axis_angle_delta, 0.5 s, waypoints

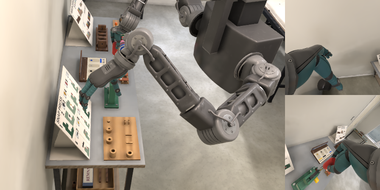R 310 -493 370, 0 0 -100, 7 -100 0, 13, tips 15 26 124, 15 65 126, 6 44 74, -10 40 66. L 633 159 642, 0 0 -100, -100 0 0, 96, tips 15 12 123, 21 -106 124, 4 -106 125, -13 -107 122. Base. Camera 911 862 1319, -39 -65 -65, -90 42 12

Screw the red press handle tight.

right position: 0.1 0.0 0.0; rotation: 0.00 -0.01 -1.00 35.8; gripper: 0.0; thumb: 0.0 0.1 0.0; index: 0.1 -0.1 0.0; middle: 0.0 0.0 -0.1; ring: 0.0 0.0 -0.1
left position: 0.0 0.0 0.0
base: 0.0 0.0 0.0
